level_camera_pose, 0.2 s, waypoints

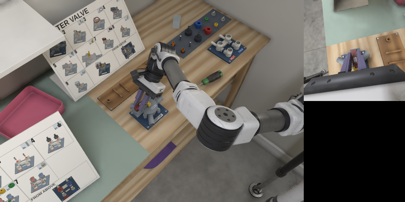R -50 843 531, -40 82 -41, -71 1 70, 16. Base. Camera 931, 0 84 55, 100 0 0
R487711383460582459429501570016 B500500500

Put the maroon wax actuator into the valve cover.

R487711383460582459429501570032
